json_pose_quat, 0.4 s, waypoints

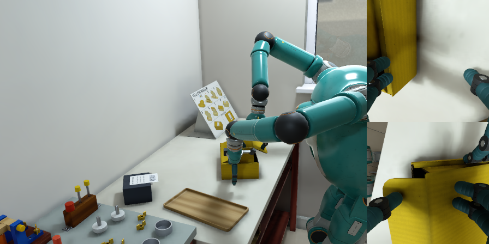R 374 33 138, 13 16 -98, 99 8 14, 63, tips 0 -40 140, 12 40 141, -12 39 142. L 457 137 68, 7 -40 -92, -8 91 -40, 93, tips 0 55 145, 12 -55 147, -12 -54 147. Base. Camera 394 1382 693, 20 -93 -30, -98 -18 -7
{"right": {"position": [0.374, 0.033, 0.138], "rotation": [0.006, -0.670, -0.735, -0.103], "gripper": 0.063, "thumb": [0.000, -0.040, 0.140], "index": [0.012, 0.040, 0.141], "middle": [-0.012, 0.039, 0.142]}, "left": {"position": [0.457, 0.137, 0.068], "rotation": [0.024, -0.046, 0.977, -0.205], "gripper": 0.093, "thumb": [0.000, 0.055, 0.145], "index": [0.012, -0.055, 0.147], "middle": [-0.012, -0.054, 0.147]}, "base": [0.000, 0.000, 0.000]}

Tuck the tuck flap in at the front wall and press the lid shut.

{"right": {"position": [0.379, 0.032, 0.188], "rotation": [-0.012, -0.671, -0.732, -0.122]}, "left": {"position": [0.456, 0.141, 0.052], "rotation": [0.016, -0.049, 0.984, -0.173], "gripper": 0.078, "thumb": [0.000, 0.056, 0.145], "index": [0.012, -0.032, 0.147], "middle": [-0.012, -0.043, 0.148]}}
